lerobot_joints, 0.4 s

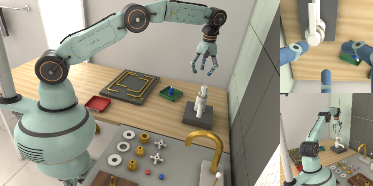R joints 61 52 41 5 84 -121, 325 -583 281, -1 0 -100, 51 86 0, 56, tips 0 -39 146, 30 17 146, -30 17 146. Torso joints 301. Base. Camera -609 -526 696, 81 22 -54, 29 -96 4
{"j1.pos": 61.1, "j2.pos": 52.2, "j3.pos": 40.9, "j4.pos": 5.1, "j5.pos": 84.3, "j6.pos": -120.9, "grip.pos": 40, "thumb_x.pos": 0.0, "thumb_y.pos": -39.0, "thumb_z.pos": 146.2, "index_x.pos": 30.1, "index_y.pos": 17.1, "index_z.pos": 146.1, "middle_x.pos": -30.2, "middle_y.pos": 17.1, "middle_z.pos": 146.1, "t1.pos": 301.2, "forward.pos": 0.0, "left.pos": 0.0, "turn_left.pos": 0.0}

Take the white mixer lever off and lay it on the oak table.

{"j1.pos": 61.9, "j2.pos": 62.8, "j3.pos": 27.0, "j4.pos": 5.4, "j5.pos": 87.5, "j6.pos": -118.4, "grip.pos": 42, "thumb_x.pos": 0.0, "thumb_y.pos": -37.8, "thumb_z.pos": 146.5, "index_x.pos": 33.0, "index_y.pos": 18.6, "index_z.pos": 146.7, "middle_x.pos": -33.0, "middle_y.pos": 18.5, "middle_z.pos": 146.7, "t1.pos": 301.2, "forward.pos": 0.0, "left.pos": 0.0, "turn_left.pos": 0.0}
